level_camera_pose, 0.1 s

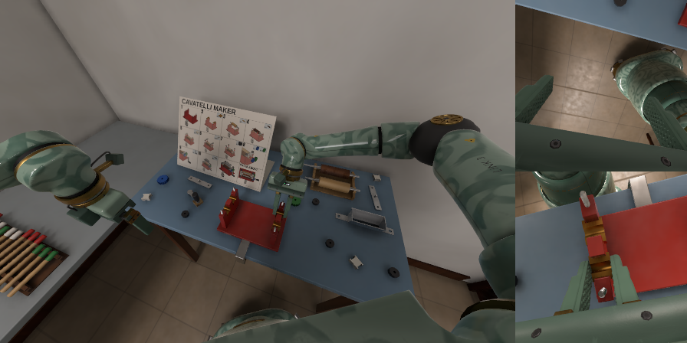R 74 499 273, -18 84 -50, -94 0 33, 24. L -317 392 189, 1 100 1, 95 -1 -32, 110. Base. Camera 585, 0 74 67, 100 0 0
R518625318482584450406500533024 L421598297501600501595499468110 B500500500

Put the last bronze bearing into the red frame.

R518625318482584450406500533034
